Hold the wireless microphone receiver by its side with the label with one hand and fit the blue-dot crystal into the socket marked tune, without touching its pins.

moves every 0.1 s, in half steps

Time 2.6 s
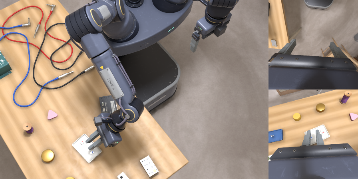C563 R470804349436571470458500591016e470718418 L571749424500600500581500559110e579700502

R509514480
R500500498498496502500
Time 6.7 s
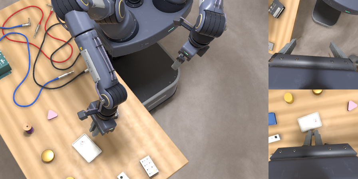C563 R474801360470594482448500585010e460710431 L552763416481597515560500580110e575708487

R506482538519496469500 L437546477513474519500
R506484540519496469500 L437546477511474521500
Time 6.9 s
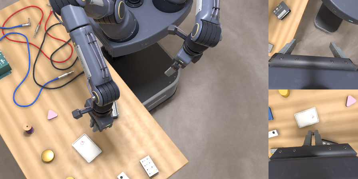C563 R474800363478597486447500585010e458708435 L547767414475595517555500584110e573712482

R506486540519494469500 L435548475511472523500
R508488540519494469500 L435548477509470522500
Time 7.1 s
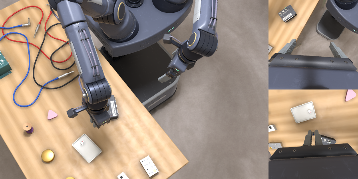C563 R475798368492600495445500583010e456707438 L539773411463591518543500590110e573715479

R508490540521496469500e475504511 L435546477509472522500
R508494542521496469500 L435546477507472522500
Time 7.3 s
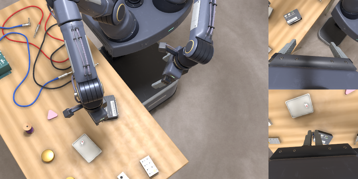C563 R476797372503600502444500583010e454707439 L532778408455588517534500594110e572718476

R506498542521496469500 L435548475507472522500
R506500540521494469500 L437546475505472524500
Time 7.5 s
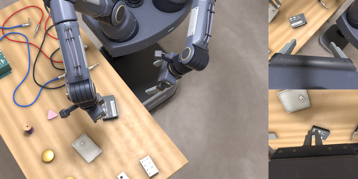C563 R477797376514598510442500582010e451707440 L525784405446583514524500597110e572721474

R508502540521494469500 L437546475503472524500
R508506542521494471500 L437546477503472524500
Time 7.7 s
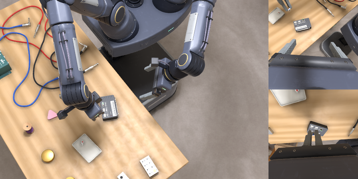C563 R478798380525595518440500580010e449709440 L518789402438578509514500599110e572724472

R506506540521496471500 L437546477501472524500
R506510534523496471500 L435546477499472524500
